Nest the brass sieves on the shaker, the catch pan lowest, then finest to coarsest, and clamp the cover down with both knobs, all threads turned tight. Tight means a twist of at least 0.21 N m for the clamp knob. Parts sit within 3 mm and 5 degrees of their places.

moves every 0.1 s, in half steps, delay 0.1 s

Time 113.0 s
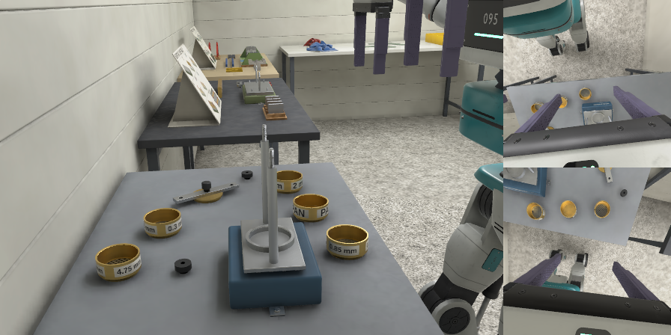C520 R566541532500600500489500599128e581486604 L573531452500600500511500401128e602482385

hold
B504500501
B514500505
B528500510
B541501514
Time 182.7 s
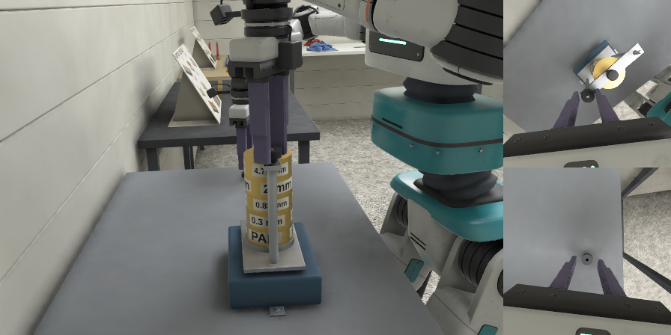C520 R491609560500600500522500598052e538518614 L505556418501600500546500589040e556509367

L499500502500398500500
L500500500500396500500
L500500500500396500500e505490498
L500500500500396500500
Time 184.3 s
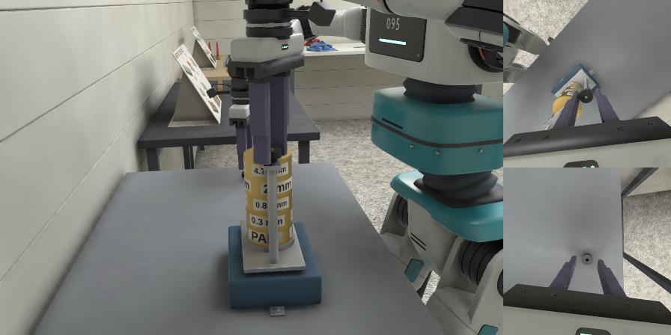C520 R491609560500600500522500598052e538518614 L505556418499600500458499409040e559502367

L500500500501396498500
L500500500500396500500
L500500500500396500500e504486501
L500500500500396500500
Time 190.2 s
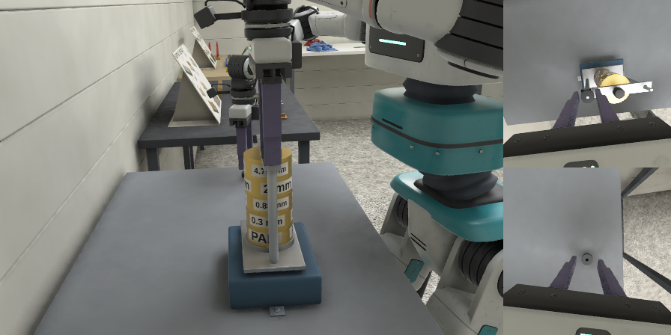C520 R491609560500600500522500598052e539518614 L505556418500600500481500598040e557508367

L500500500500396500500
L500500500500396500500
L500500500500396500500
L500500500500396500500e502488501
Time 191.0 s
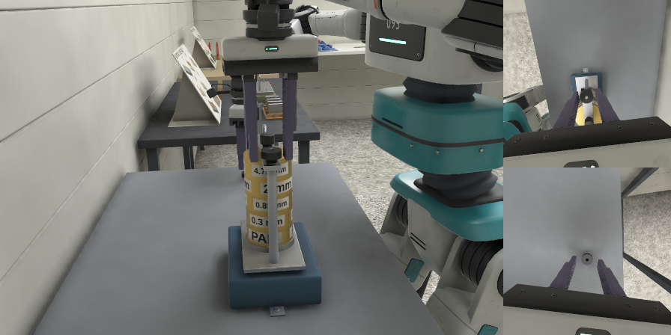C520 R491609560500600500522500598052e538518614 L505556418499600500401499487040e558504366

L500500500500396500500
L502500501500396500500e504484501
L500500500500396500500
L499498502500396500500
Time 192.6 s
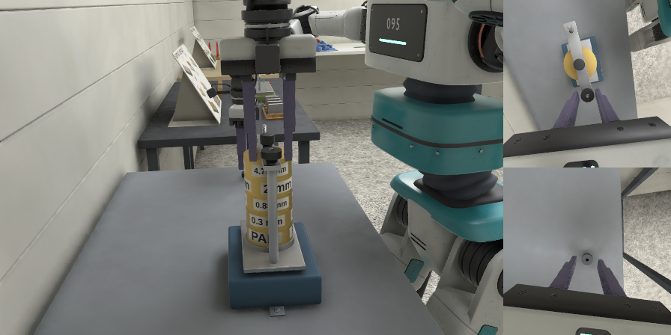C520 R491609560500600500522500598052e538518614 L505556418500600500600500497040e560496367

hold
hold
hold
L498500499500506500500
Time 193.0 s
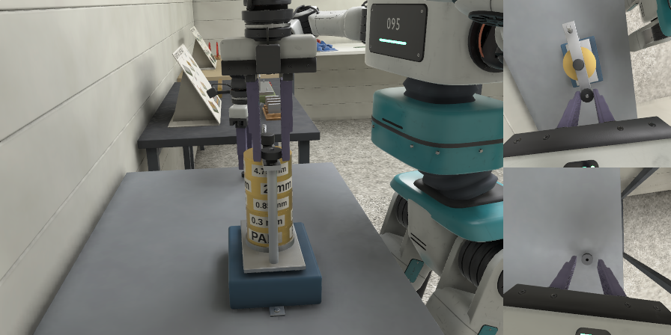C520 R491609560500600500522500598052e538518614 L506556418501600500600499497030e560496367

L498500499500544500500
L498500499499586502500e498506499
L498500499500602500500
L498500499500604500500
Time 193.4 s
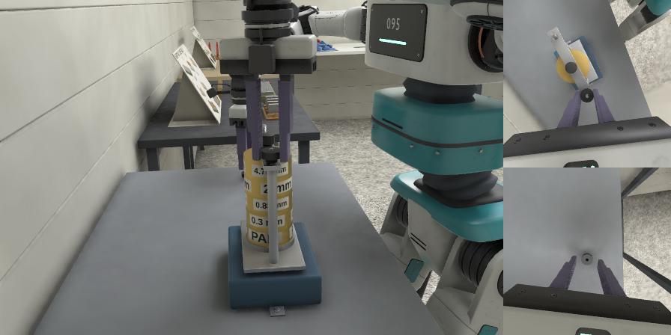C520 R491609560500600500522500598052e538518614 L506556418501600500596499473030e560497367

L500500500500604500500e501508496
L500500500500604500500
L500500500502604501500
L501500498502604501500
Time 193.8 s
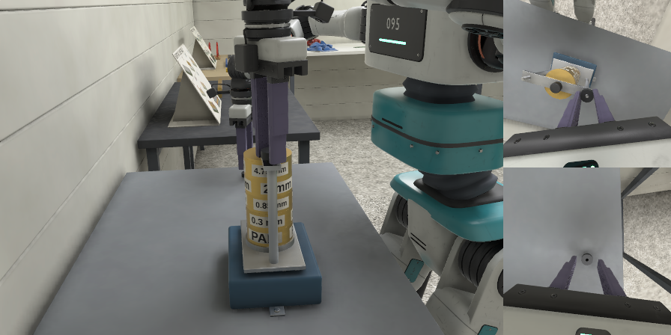C520 R491609560500600500522500598052e538518614 L505557419500600499539499408030e559499367

L501500498500604500500e501506498
L501500498500604500500
L501500498502604501500
L501500498500604500500
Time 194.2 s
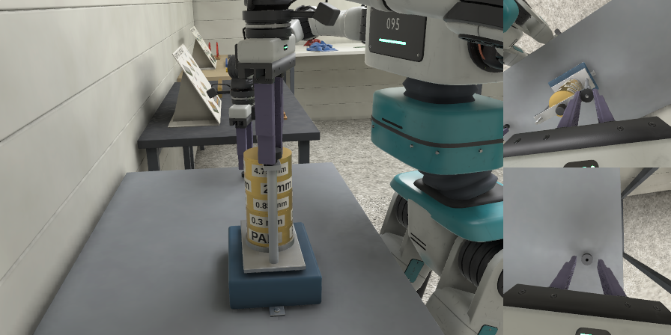C520 R491609560500600500522500598052e538518614 L505557419500600499470499405030e559501367

L499500496500604500500e501506498
L499500496500604500500
L499500496500604500500
L499500496500604500500e497506501
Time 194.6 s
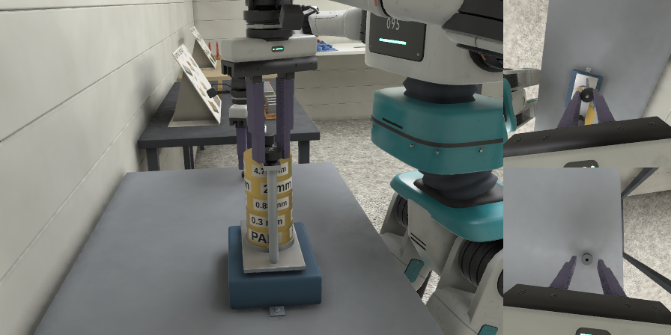C520 R491609560500600500522500598052e539518614 L506557419499600500410499456030e558504367

L499500496500604500500
L498500495500604500500
L498500495500604500500
L498500495500604500500e497504501
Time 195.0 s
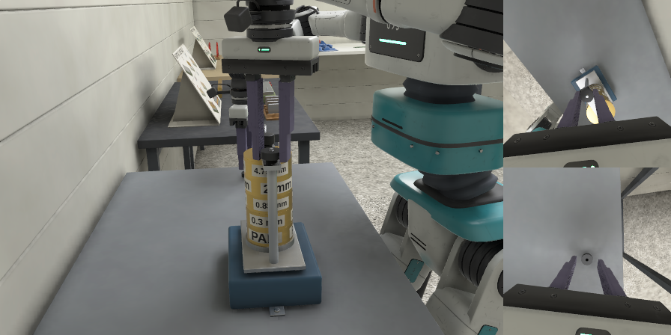C520 R491609560500600500522500598052e539518614 L506557419500600501410499544030e558506366

L498500495500604500500
L497500497500604500500
L497500497498604499500e497502501
L497500497500604500500
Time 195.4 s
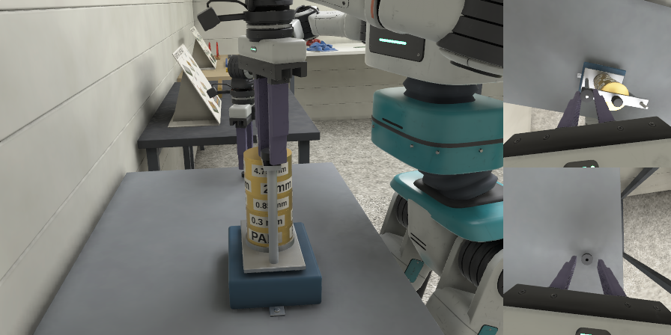C520 R491609560500600500522500598052e539518614 L506557419500600501469499595030e557508367

L497500497500604500500
L497500497499596502500
L496500499499558502500
L496500499500520500500
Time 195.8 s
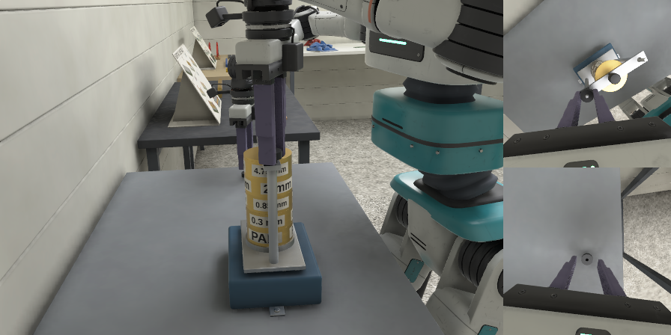C520 R491609560500600500522500598052e538518614 L506557419501600501545499589030e557509367

hold
hold
L496500499499498502510
hold
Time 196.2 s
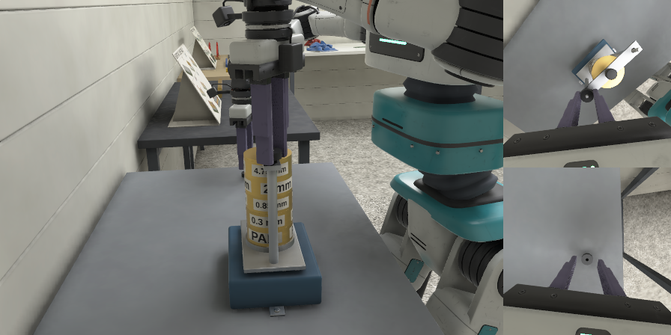C520 R491609560500600500522500598052e538518614 L506557418501600500553499585030e557510367

hold
hold
R500502500 L500500500500492500500
R503518499 L500500500500456500500e502488501
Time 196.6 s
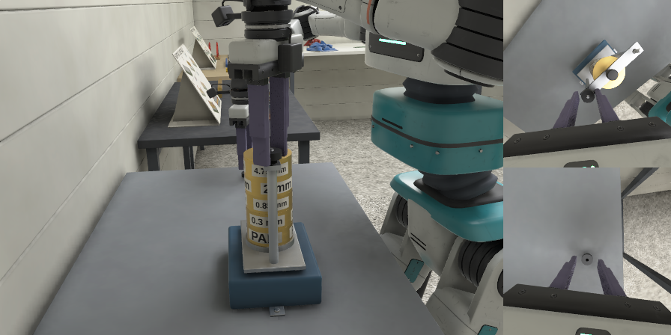C520 R491609560500600500522500598052e538518614 L505557418500600500552500585040e557509367

R504534499 L500500500500418500500
R504536501 L500500500500402500500
R500530500 L502500501500398500500
R500518500 L500500500500398500500
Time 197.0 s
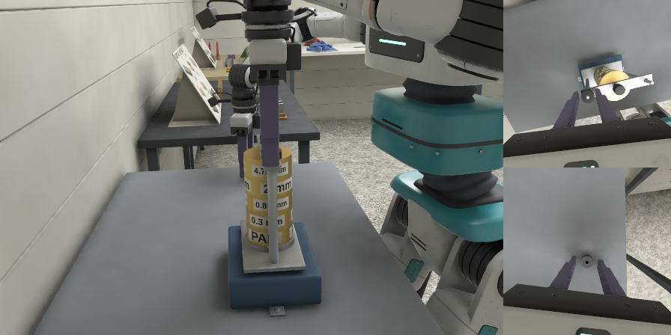C520 R492615560500600500522500598052e537519613 L505557418500600500503500600040e557508367

R500506500 L500500500500398500500e502488501
L500500500500398500500
L500500500500400500500
L500500500500400500500e502490501
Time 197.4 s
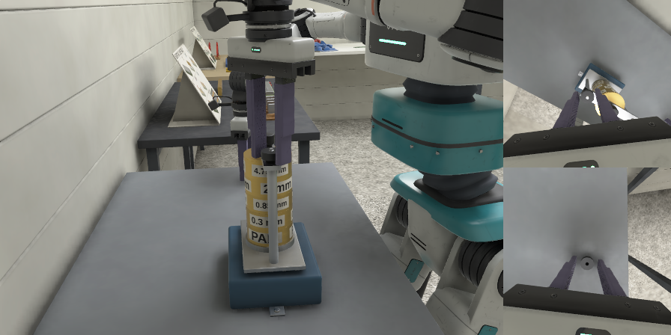C520 R492617560500600500522500598052e536520613 L506557418500600500425500566040e558506367

L500500500500398500500
L500500500500398500500
L499500502500398500500
L499500502500398500500e502488501
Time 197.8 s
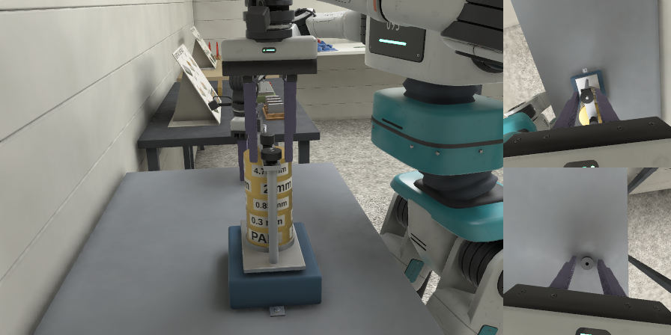C520 R492617560500600500522500598052e537520613 L506557418499600500400499493040e558505366

L500500500500398500500
L501498498500400500500
L500500500502400501500e504490499
L500500500500398500500
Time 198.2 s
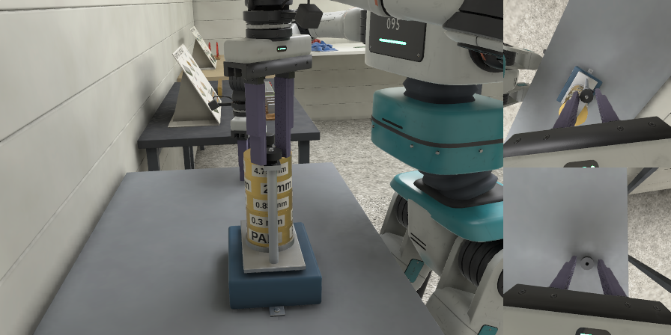C520 R492617560500600500522500598052e536519613 L505557418499600500434499425040e558503367

L500500500500398500500
L500500500500398500500
L500500500500398500500e504488499
L500500500502398501500
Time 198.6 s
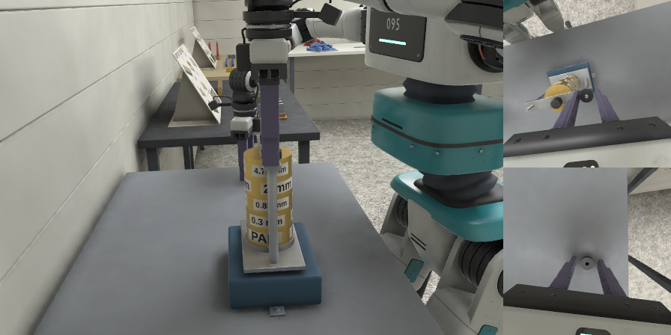C520 R492617560500600500522500598052e536520613 L505557418500600499507499400040e559501367

L500500500502400501500
L500500500501400498500e501488503
L500500500501406498500
L500500500500442500500
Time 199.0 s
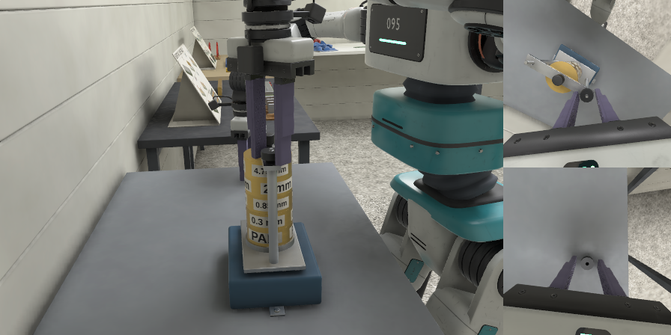C520 R492617560500600500522500598052e536519613 L505557418500600500575499434040e559498367

L500500500500480500500
L500500500
L500500500500500500460
hold
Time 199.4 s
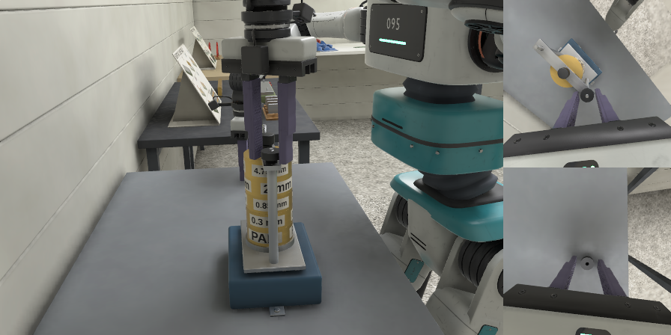C520 R492617560500600500522500598052e536519613 L505557418500600500585499448040e559498367

hold
hold
L500500500500508500500
L500500500500544500500
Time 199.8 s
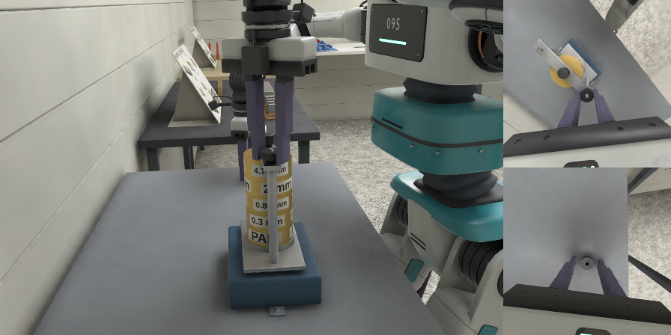C520 R492617560500600500522500598052e536519613 L506557418501600500585499447030e560498367

L500500500500582500500
L500500500500598500500e501506498
L500500500500600500500
L501500498500600500500
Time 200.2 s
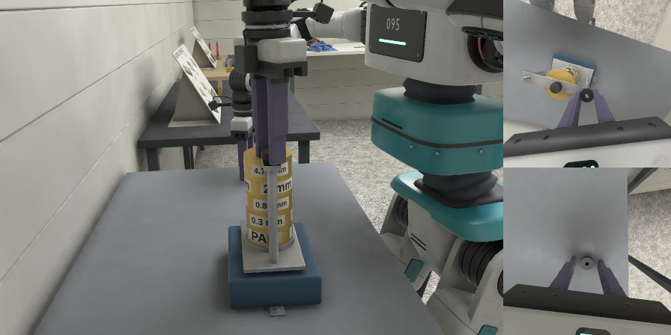C520 R492617560500600500522500598052e536520613 L505557418500600499539499408030e559499367

L501500498500602500500e501508496
L501500498500602500500
L501500498500600500500
L501500496502600501500
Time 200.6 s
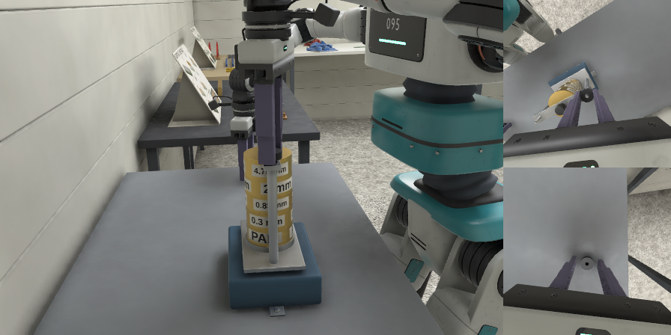C520 R492617560500600500522500598052e537520613 L505557419500600499462499407030e559501367

L501500496502600501500e503504497
L499500496500600500500
L499500496500602500500
L499500496500602500500
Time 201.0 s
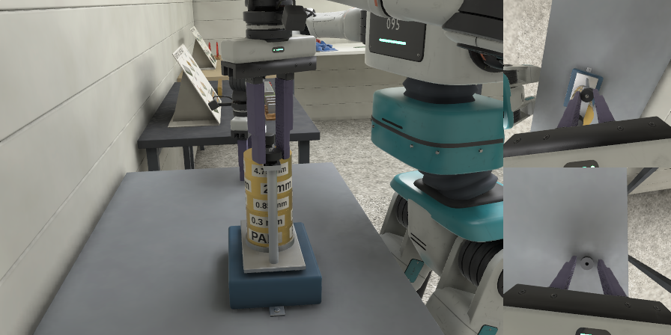C520 R492617560500600500522500598052e536520613 L506557419499600500408500460030e558503367

L499500496500600500500e501506498
L498500495500600500500
L498500495500600500500
L498500495500600500500
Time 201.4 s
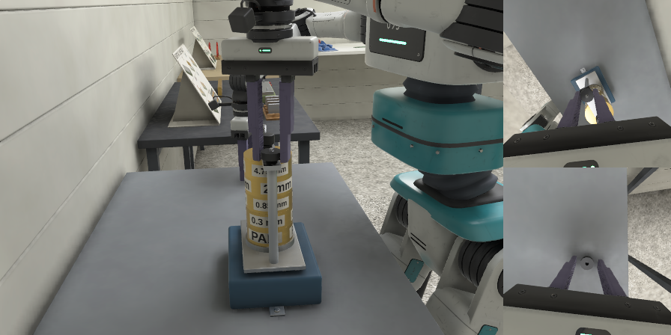C520 R492617560500600500522500598052e536519613 L506557419500600501407499537030e558505366

L498500495500600500500e497504501
L498500495500600500500
L495500496500600500500
L495500496500600500500e497504501
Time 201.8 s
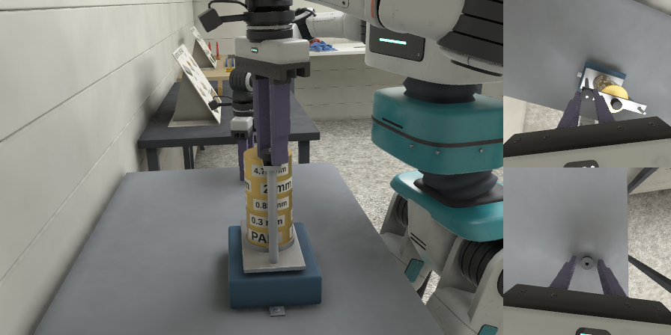C520 R492617560500600500522500598052e536519613 L506557419500600501459499591030e558507366

L495500496499594502500
L495500496499558502500
L494500498499520502500
hold
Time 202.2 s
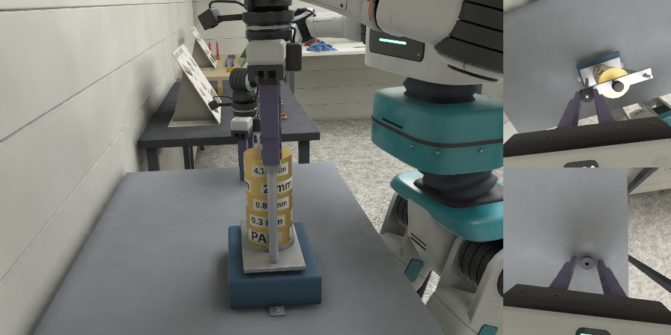C520 R492617560500600500522500598052e536519613 L506557419501600500512499599030e557508367

hold
R500500500500502500460 L496500499499502502514
R500500500500502500460
R500500500501500498460
R500500500501498498460
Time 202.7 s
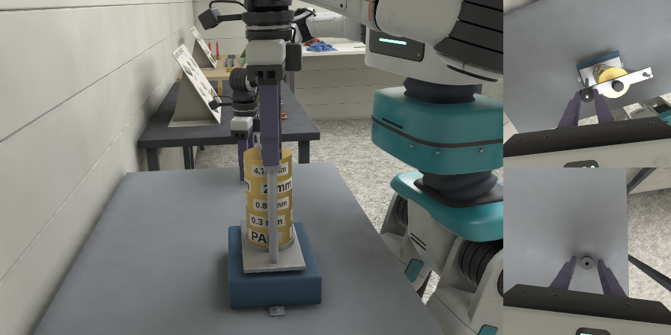C520 R492617560500600500523500597044e537519613 L506557419501600500512500599030e557508367

R498500499500500500490
R500500500500500500490 L500500500
R500500500500500500490
hold
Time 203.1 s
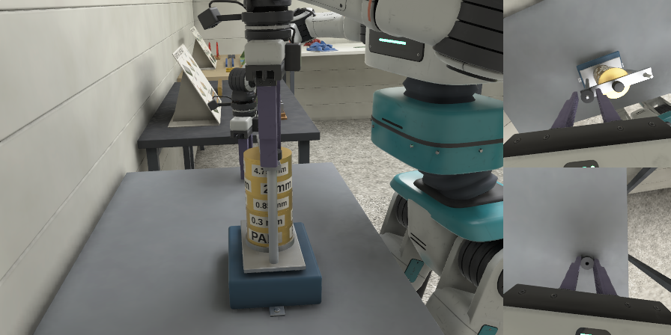C520 R492617560501600500522500598030e536519613 L506557418500600500513500599044e557508367

hold
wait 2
R511482498 L498490499
R524460491500498500500 L496478501
R527438471500490500500 L496466501e497470508
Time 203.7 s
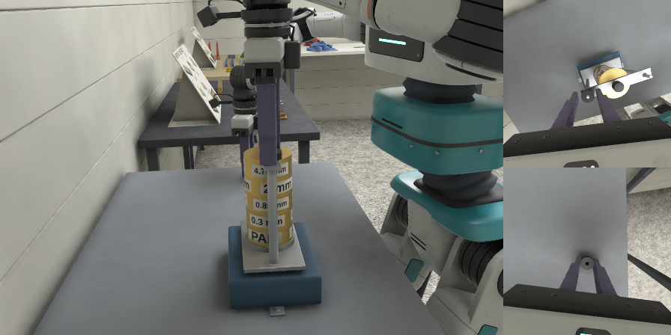C520 R494614560501600500522500598030e537519613 L505555418500600500513500599044e557508367

R526426450500482500500 L493458496e502458507
R519428433500476500500 L484452473500494500500e508464503
R512432422501470498500e446474467 L476454447501488498500e515464499
R508436414501466498500 L467464425500484500500e516470497
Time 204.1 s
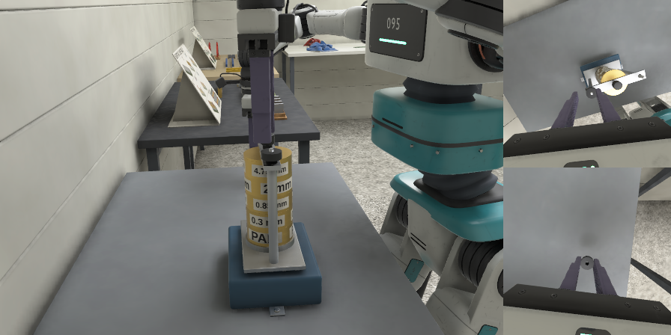C520 R498599548500600500507500600030e536517613 L503546414500600500510500600044e557501368

R507438412500466500500 L461476417500482500500e510486497
R508442410500466500500 L456482419500482500500
R509444408498466499500 L454484431499484502500
R509446408499466497500 L457492458
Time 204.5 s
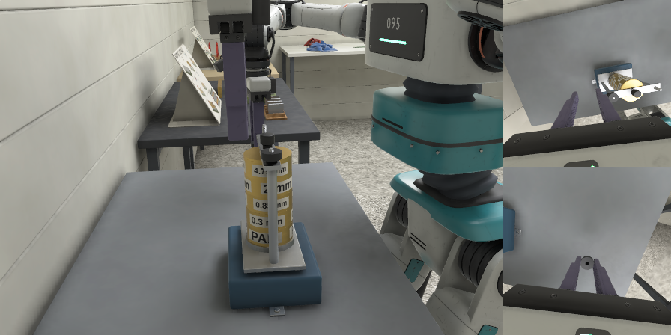C520 R500585528500600501480499598030e521509601 L494540397501600501496499600044e559497368

R509448408498464499500 L463496483497498501500
R509450406500464500500e451464415 L478500497
R510450404500466500500e458462414
R510448404498466499500e467466412
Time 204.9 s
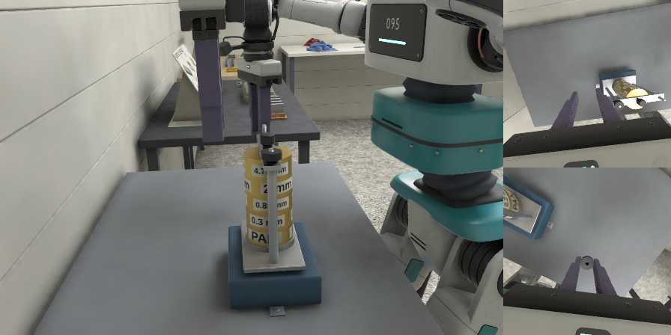C520 R502573507500600501454499589030e509502584 L487539393501600501494499600044e555496371

R510448408498466499500
R508444410498464499500
R507442412497464501500
R509438412499466502500
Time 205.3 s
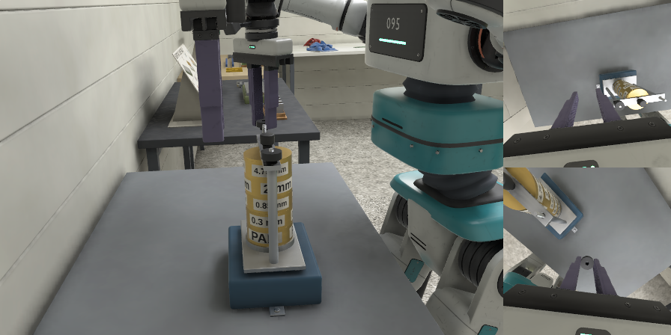C520 R504561486501600500432500573030e503495563 L487539393500600500494500600044e555496371

R508436414500466500500
R503438412498466499500e508470414
R497448410497468501500
R485472408499476502500
